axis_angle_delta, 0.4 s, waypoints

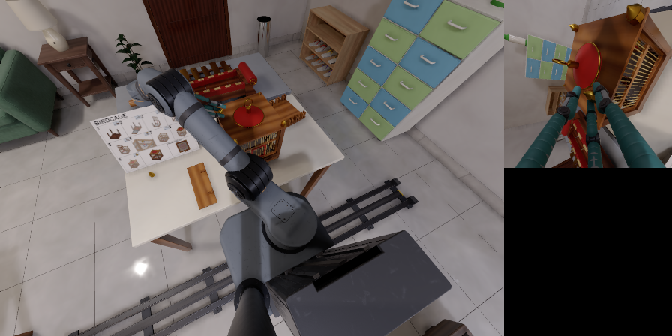R 611 20 321, -2 -84 -55, -86 29 -41, 30. Base. Camera 1 142 873, 45 -20 -87, -41 -91 0

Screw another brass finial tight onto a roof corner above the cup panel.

position: 2.1 -2.1 -1.3; rotation: -0.68 -0.12 0.73 4.6; gripper: 2.6
base: 0.0 0.0 0.0
